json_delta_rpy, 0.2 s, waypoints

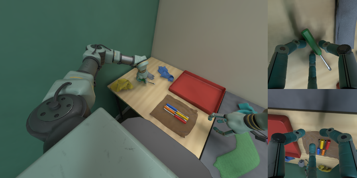R 504 -190 89, 17 26 -95, -84 55 0, 40, tips 0 -28 146, 24 14 147, -24 14 147. L 580 355 20, 29 7 -96, 93 22 29, 34, tips 0 25 147, 21 -13 147, -22 -12 146. Base. Camera 86 49 591, 49 41 -77, 64 -77 0

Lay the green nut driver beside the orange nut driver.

{"right": {"position": {"x": -0.2, "y": -0.1, "z": 0.1}, "rotation": {"roll": 0.1, "pitch": 0.0, "yaw": 0.0}, "thumb": {"thumb_x": 0.0, "thumb_y": -0.1, "thumb_z": 0.0}, "index": {"index_x": 0.1, "index_y": 0.0, "index_z": 0.0}, "middle": {"middle_x": -0.3, "middle_y": -0.3, "middle_z": -0.1}}, "left": {"position": {"x": -0.2, "y": 0.0, "z": -0.9}, "rotation": {"roll": -0.1, "pitch": 0.1, "yaw": 0.5}, "index": {"index_x": -0.3, "index_y": 0.1, "index_z": -0.1}, "middle": {"middle_x": -0.6, "middle_y": 0.1, "middle_z": 0.0}}, "base": {"forward": 0.1, "left": 0.1, "turn_left": 0.0}}
